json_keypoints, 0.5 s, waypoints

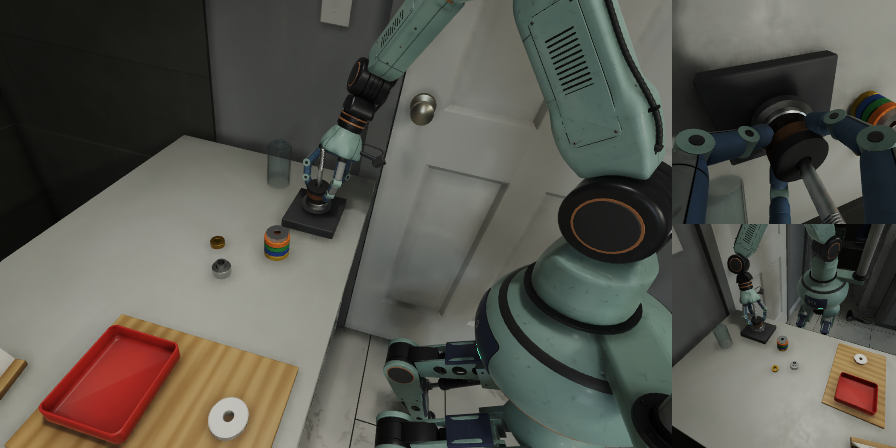R 418 -187 72, 22 30 -93, 55 75 37, 38, tips 0 -19 142, 29 12 146, -29 11 146. Base. Camera 282 487 521, 11 -78 -62, -96 -23 13
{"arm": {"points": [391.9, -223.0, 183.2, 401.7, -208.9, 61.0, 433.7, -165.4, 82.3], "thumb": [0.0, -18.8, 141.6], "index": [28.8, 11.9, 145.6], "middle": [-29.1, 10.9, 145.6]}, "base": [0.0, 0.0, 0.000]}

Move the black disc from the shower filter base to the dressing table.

{"arm": {"points": [390.6, -223.7, 206.3, 404.6, -204.6, 86.7, 428.6, -172.4, 102.4], "thumb": [0.0, -16.9, 140.8], "index": [8.0, 4.2, 136.7], "middle": [-8.0, 5.3, 136.8]}, "base": [-0.5, 0.0, 0.000]}
